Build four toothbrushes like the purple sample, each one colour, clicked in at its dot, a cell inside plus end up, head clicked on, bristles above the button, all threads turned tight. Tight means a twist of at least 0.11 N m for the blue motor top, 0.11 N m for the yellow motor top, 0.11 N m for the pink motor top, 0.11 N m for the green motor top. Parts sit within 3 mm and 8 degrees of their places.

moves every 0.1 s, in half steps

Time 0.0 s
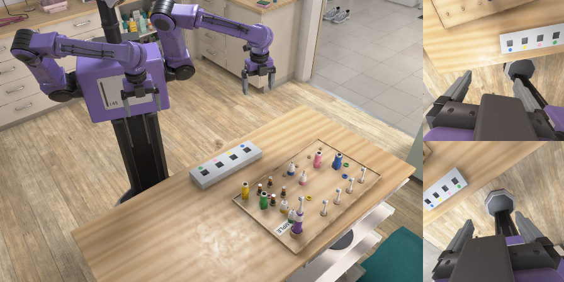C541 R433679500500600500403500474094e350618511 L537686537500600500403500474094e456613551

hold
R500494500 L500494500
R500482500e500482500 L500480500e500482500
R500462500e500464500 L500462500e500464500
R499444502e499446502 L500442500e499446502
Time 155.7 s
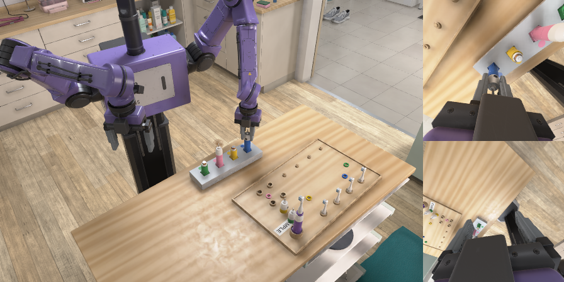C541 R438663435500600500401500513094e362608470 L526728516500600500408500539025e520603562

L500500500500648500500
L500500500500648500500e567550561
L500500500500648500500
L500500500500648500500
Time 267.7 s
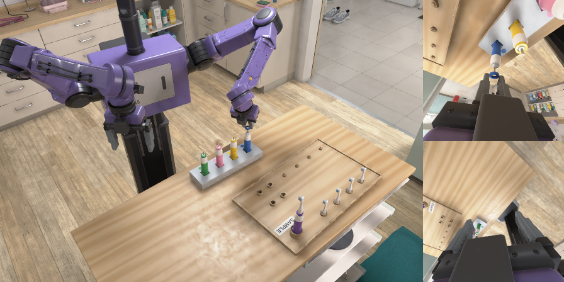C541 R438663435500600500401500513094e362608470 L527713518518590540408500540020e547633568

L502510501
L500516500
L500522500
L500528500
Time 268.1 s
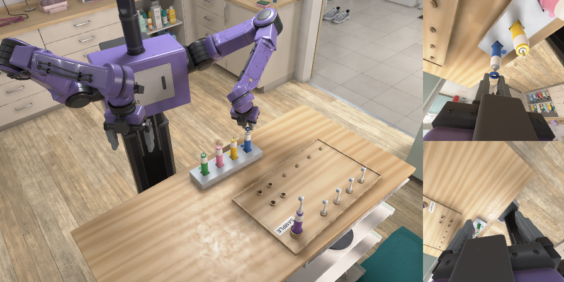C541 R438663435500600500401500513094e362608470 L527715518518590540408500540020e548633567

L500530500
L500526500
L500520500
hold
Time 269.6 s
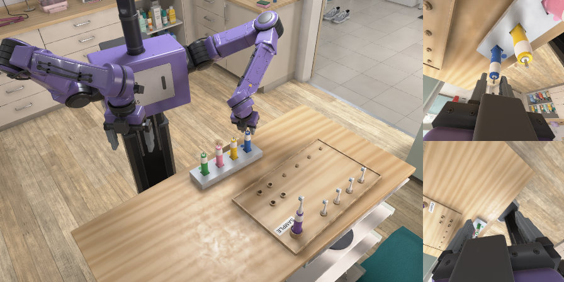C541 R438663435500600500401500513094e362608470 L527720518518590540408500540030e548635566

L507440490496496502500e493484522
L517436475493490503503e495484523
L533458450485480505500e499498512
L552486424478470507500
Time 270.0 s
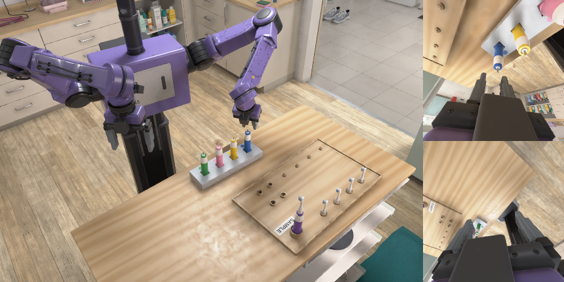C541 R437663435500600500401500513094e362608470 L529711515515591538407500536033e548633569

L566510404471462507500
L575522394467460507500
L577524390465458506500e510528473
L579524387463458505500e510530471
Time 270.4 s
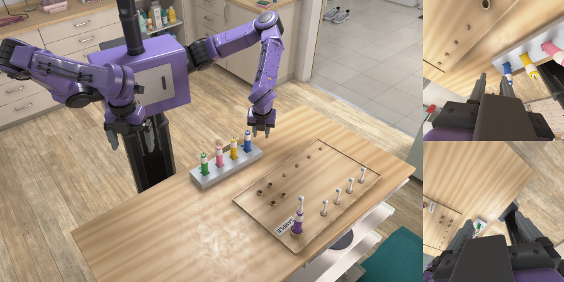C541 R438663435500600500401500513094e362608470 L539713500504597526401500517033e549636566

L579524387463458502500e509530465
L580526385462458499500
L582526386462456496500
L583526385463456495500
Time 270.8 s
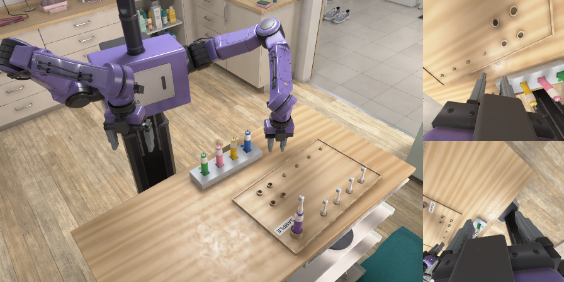C541 R438663435500600500401500513094e362608470 L550717483499600508400500495033e549640560

L585524386461456494500e499524454
L585522386462458492500e496526447
L585522386462458489500e495528446
L587522387464458486500e489528440
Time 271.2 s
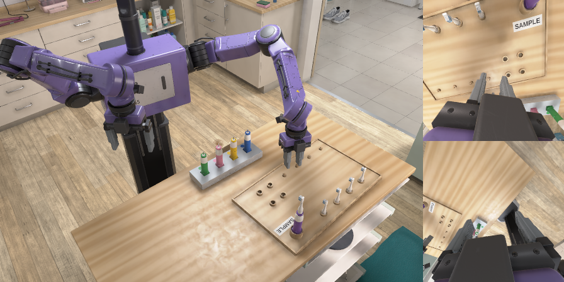C541 R438663435500600500401500513094e362608470 L563720466502599490404500472033e549643551

L587522387465458484500
L588522388466456482500
L588520388467456481500
L586520391468458479500
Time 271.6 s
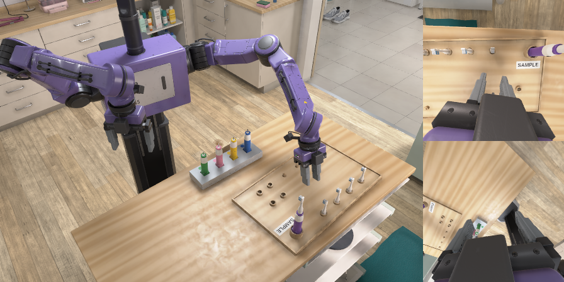C541 R438663435500600500401500513094e362608470 L576724449514596475413500451033e546648540

L572518409472466481500
L556518429478474483500
L536520457486484488500
L520520477
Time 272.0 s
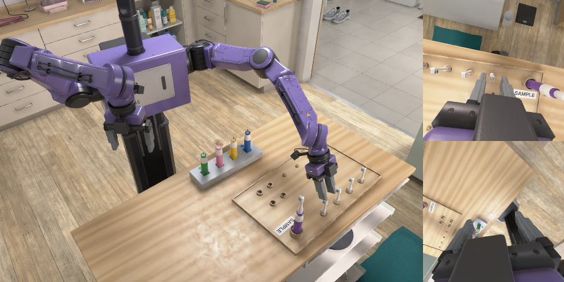C541 R438663435500600500401500513094e362608470 L585727437526591467422500438033e541653530

L508516491
hold
hold
hold
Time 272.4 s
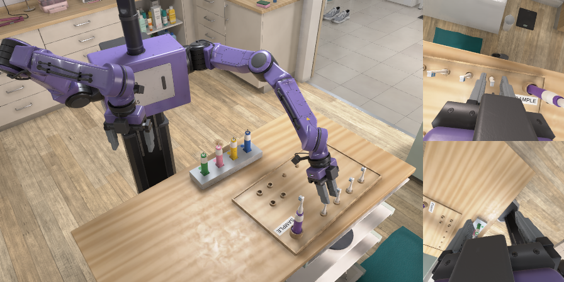C541 R438663435500600500401500513094e362608470 L587729436528590467423500437033e540655528

hold
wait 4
L500508500
L500520500
L497542501e501526496
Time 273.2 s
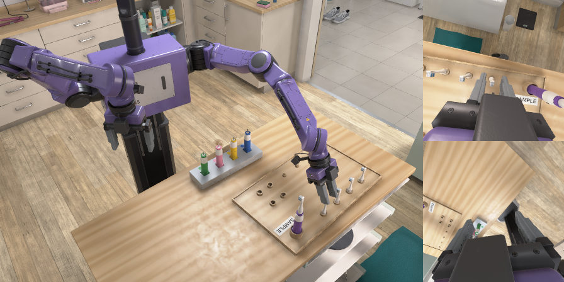C541 R438663435500600500401500513094e362608470 L587729436528590466423500437033e540655528

L497560501499498502500
L499574502
L502578501
L500566500
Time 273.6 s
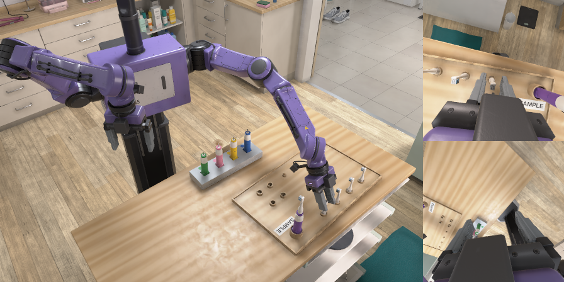C541 R438663435500600500401500513094e362608470 L586739436528590466423500436033e539661526

L497550501
L497528501
hold
hold
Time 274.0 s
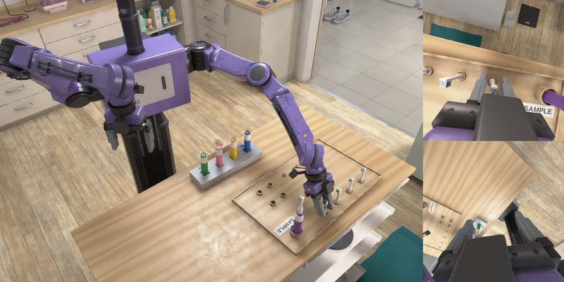C541 R438663435500600500401500513094e362608470 L586746436528590466423500436033e538665525

L500502500500500500467
hold
L500500500
hold
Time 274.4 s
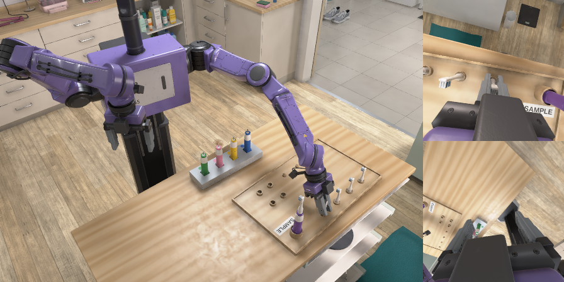C541 R438663435500600500401500513094e362608470 L586746436528590466423500436015e538665525

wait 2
L500482500
L494464501
L475446510
L449440524500502500500e527424546
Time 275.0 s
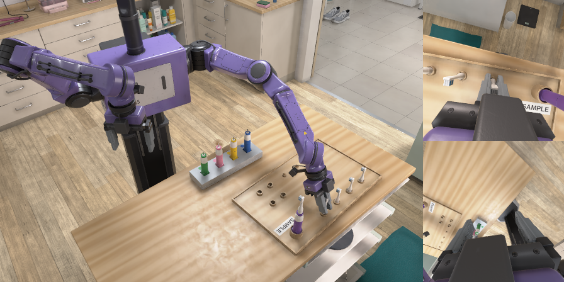C541 R438663435500600500401500513094e362608470 L586742436528590466423500436015e539662526

L414444539
L390450554500504500500
L371456561
L364460564502504501500e501406556
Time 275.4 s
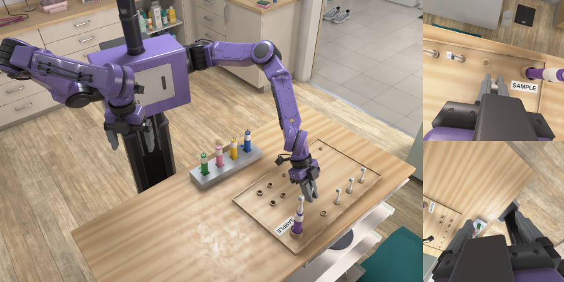C541 R438663435500600500401500513094e362608470 L572734442528589465422500437015e543646535

L362462564502504501500e494416549
L363462566502504501500e489422546
L363462566502504501500e484428539
L362462564502504501500e480432534
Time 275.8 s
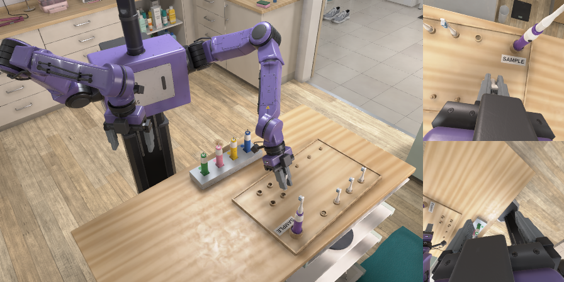C541 R438663435500600500401500513094e362608470 L551728452527589464421500439015e542634543

L362462564502504501500e476438530
L362462564503504499500e472438525
L363462563502504501500e468440520
L363462563502504501500e464442515
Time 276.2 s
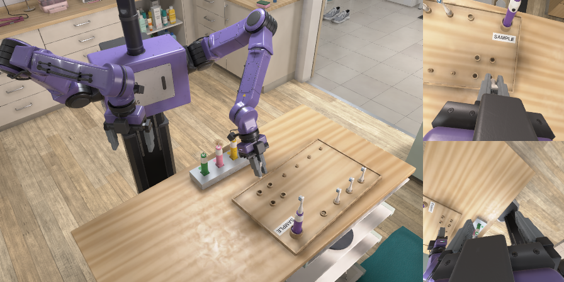C541 R438663435500600500401500513094e362608470 L531722462526590464420500440015e538624547

L363462563502504501500e459442511
L364460564e452442507
L364460564503504499500e447442504
L363460563503504499500e441444499
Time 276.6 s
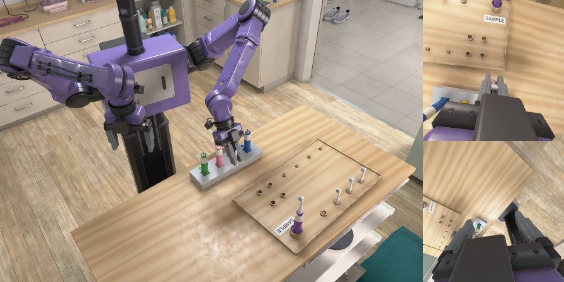C541 R438663435500600500401500513094e362608470 L510716472525590464419499442015e531615549

L363464563500506500500e436446496
L368470562e432450494
L388476553500504500500
L416482540
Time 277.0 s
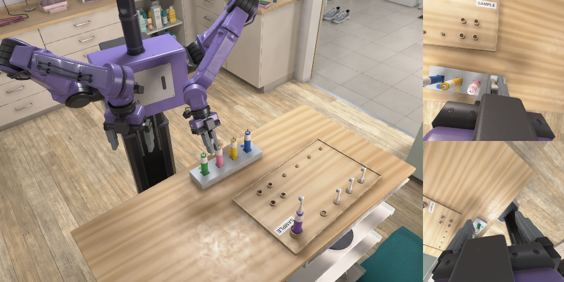C541 R438663435500600500401500513094e362608470 L491710481525589463417500444015e521607548

L447494525502502501500
L472506513
hold
hold
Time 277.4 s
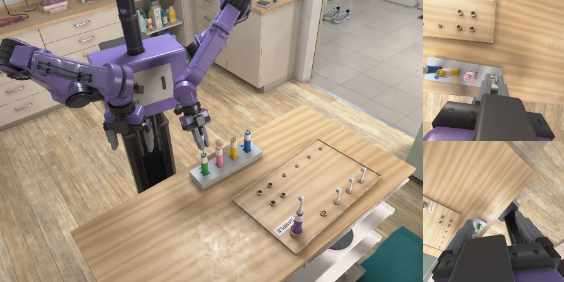C541 R438663435500600500401500513094e362608470 L484710484524590463417500444015e517605547

L498504499
hold
hold
L500500500
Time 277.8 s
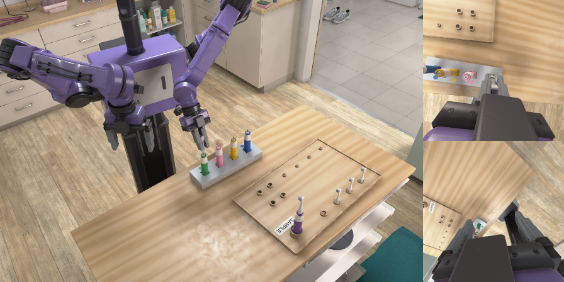C541 R438663435500600500401500513094e362608470 L484711484524590463417500444015e517605547

hold
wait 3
L500500500502504501500
L500502500502506501500
L502506501
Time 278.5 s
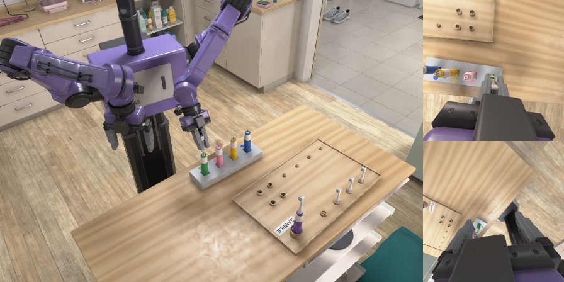C541 R438663435500600500401500513094e362608470 L484711484523590464416500446015e517605547

L502508501502504501500
L502514501
L500518500
L500522500
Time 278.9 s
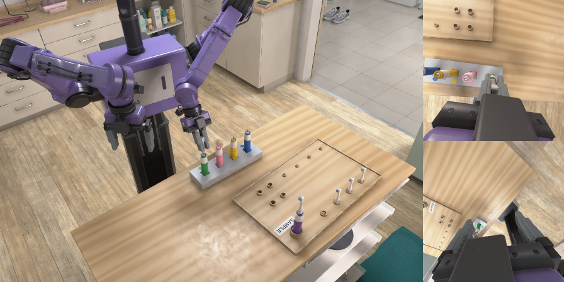C541 R438663435500600500401500513094e362608470 L484712484523590464415500447015e518606546

L500528500e498510477
L500534500e499512473
L500540500e501516469
L500544500
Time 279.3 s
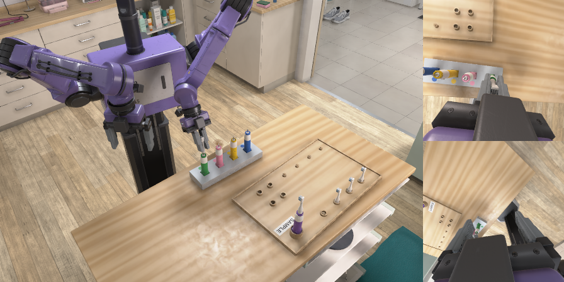C541 R437663436500600500401500513094e362608470 L484714485523590463415500447014e518606544

L503532495
hold
hold
L504506498
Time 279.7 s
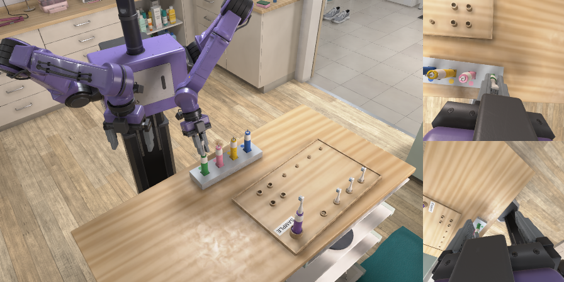C541 R437663435500600500401500513094e362608470 L484717484522590463415500447015e518608542

L504500498
L504496498
L504492498
hold
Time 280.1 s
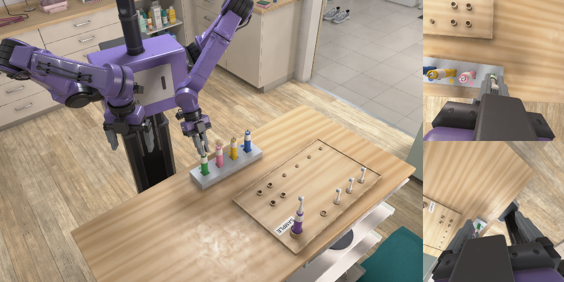C541 R437663435500600500401500513094e362608470 L484717484522591464415500447015e518608543

hold
L503492499
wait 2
L503496499
L503500499
L503504499
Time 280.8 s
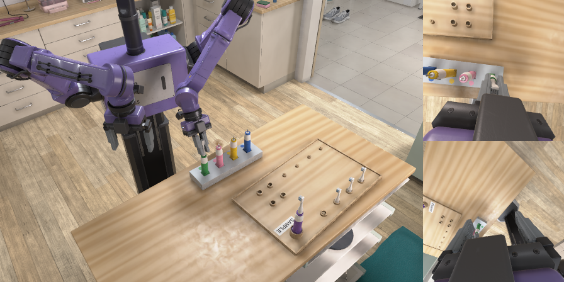C541 R438663435500600500401500513094e362608470 L484716484522591464415499447015e518607543

L503510499
L503514499
L503516499
hold
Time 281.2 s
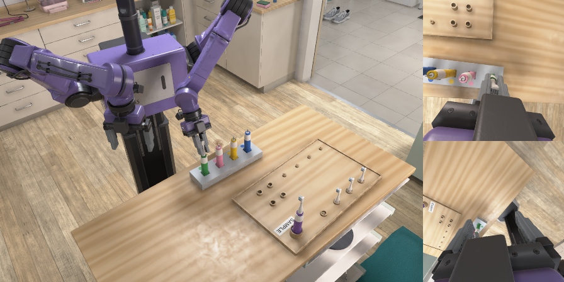C541 R437663435500600500401500513094e362608470 L484717484522590463415500447015e517607542

hold
L503510499
L503506499
L503502499
L503498499
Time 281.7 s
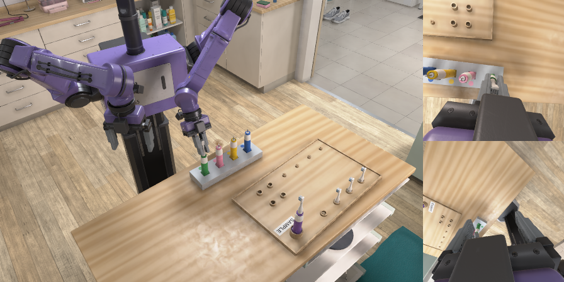C541 R437663435500600500401500513094e362608470 L484717484522590463415500447015e517607542

hold
hold
hold
hold
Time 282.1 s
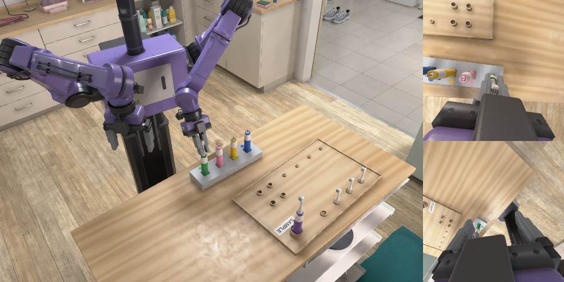C541 R437663435500600500401500513094e362608470 L484717484522591464415500447015e517607543

L503498499500500500516
hold
hold
hold
hold
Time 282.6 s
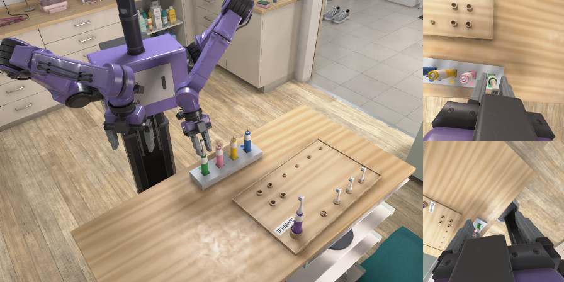C541 R438663435500600500401500513094e362608470 L484716484522591464415500447031e517607543

hold
L500482500
L500460500e508492532
L500422500e514484559
L502396501e520484578
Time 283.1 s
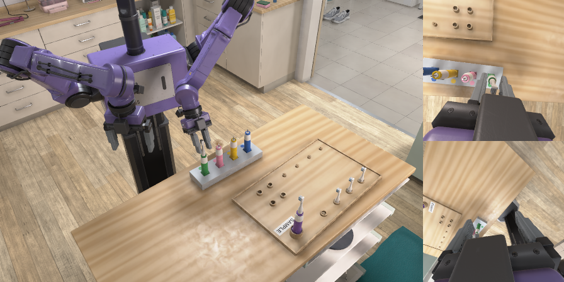C541 R438663435500600500401500513094e362608470 L484712484522591464415500447031e518606547

L510392499503496502500e525492579
L523406498510490507500e531504566
L544432495520484513500e540518545
L560454492528478519500e545528527
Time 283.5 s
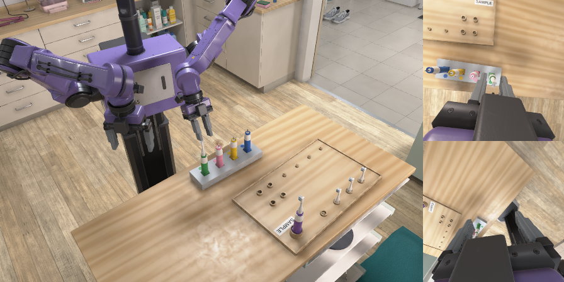C541 R437663435500600500401500513094e362608470 L487697484521592468417499444031e523606558

L573468491532474524500e546534514
L579474490535472528500
L579478490533470529500
L576480490531472530500
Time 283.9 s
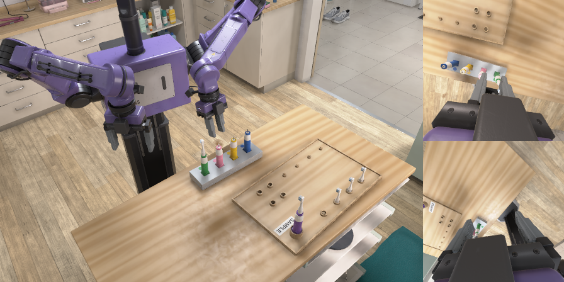C541 R438663435500600500401500513094e362608470 L498692482512598487426500433031e530611559

L563484491524476525500
L549486491518482519500
L531492497
L516494498506494506500
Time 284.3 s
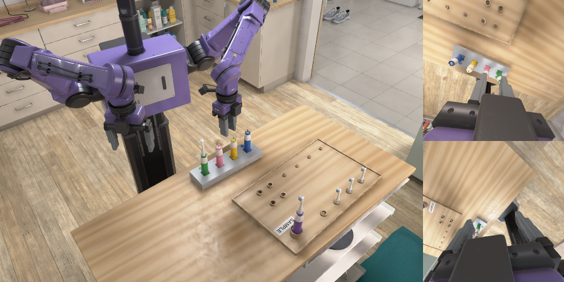C541 R438663435500600500401500513094e362608470 L507690481501600499434500425031e533614558

hold
hold
hold
hold
hold
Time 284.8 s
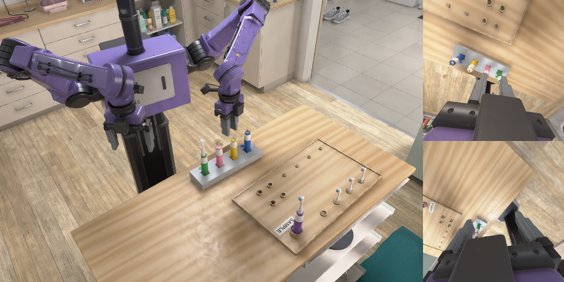C541 R438663435500600500401500513094e362608470 L507689481499600500435499424031e533614558

B500500496
L500500500 B500500489
B499500481
B499500473
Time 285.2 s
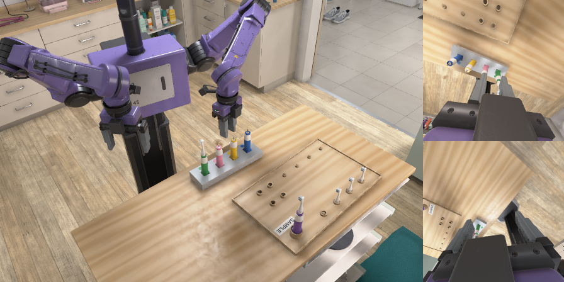C541 R434663435499600500401499516094e360608472 L505690478499600500432499426031e533614556

R496500499 L497500498 B498500465
B498500457
B498500450
B498500443
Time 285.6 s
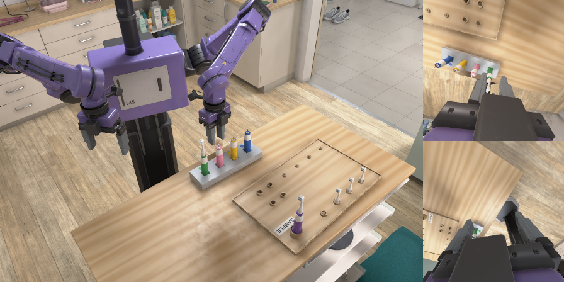C541 R418663434500600500404500528094e350608480 L494690469499600500424499435031e532614543

B498500437
L498500499 B497500432
R497500501 B497500427
B497500422
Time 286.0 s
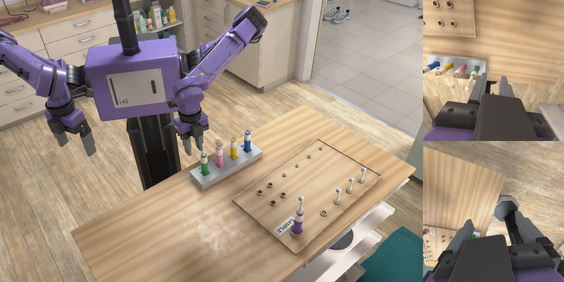C541 R394663438500600500411500546094e336608495 L475690457499600500413500451031e526614524

B497500417
B496500414
B496500411
B496500409
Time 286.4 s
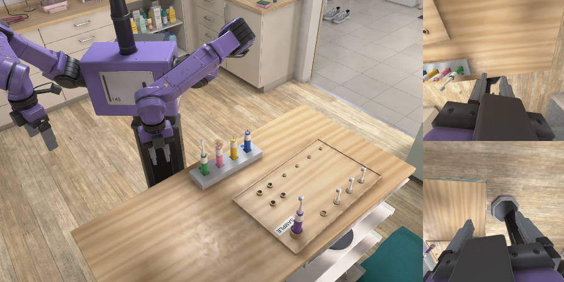C541 R365663449500600500425500566094e323608517 L448690448499600500404500473031e515614501

L499498502 B496500408
B496500408
B496500408
B497500408
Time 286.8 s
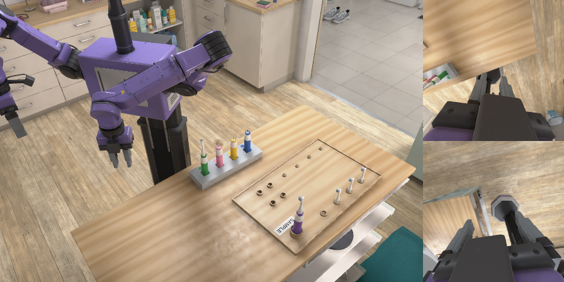C541 R339663467500600500444500583094e315608544 L419690445500600500400500498031e497614480

B496500410
B496500413
B496500417
B497500420
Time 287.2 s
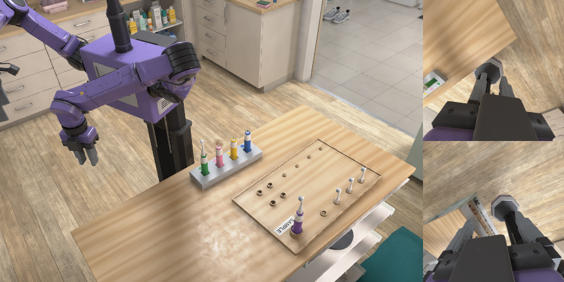C541 R319663490500600500465500594094e314608571 L392689450500600500402500522031e475614465

B497500425
B497500430
B497500436
L503500499 B498500442
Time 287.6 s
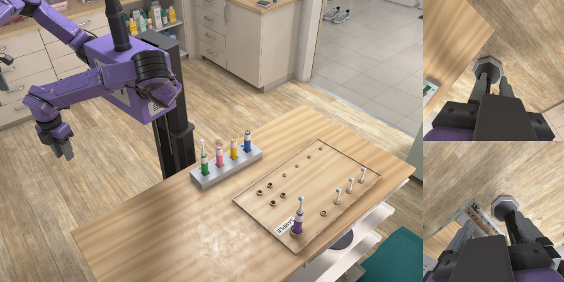C541 R307663511500600500483500599094e318608592 L371689458500600500408500540031e455614457

B498500449
B498500456
R501500498 B498500464
L503500499 B499500471
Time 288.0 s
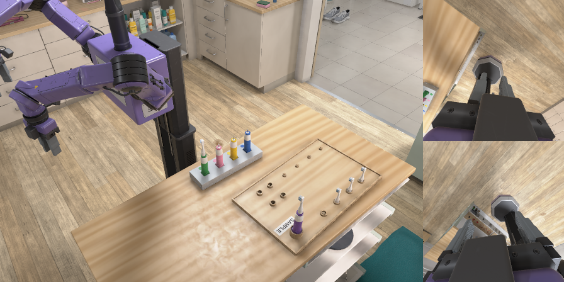C541 R302663525500600500495500600094e322608605 L360689465500600500414500550031e442614454

R502498497 B499500480
B499500488
L502500497 B498500495
B492500499
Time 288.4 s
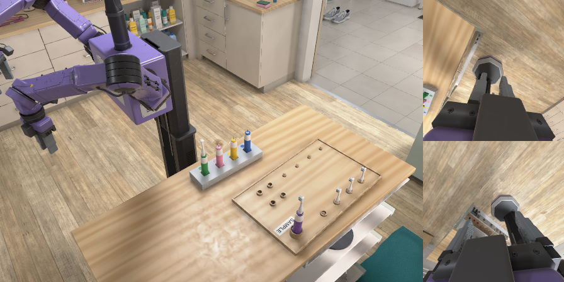C541 R301663529500600500498500600094e325608609 L357690467500600500415500553031e438614453

B481500500
B468500500
B457500498
B447500498
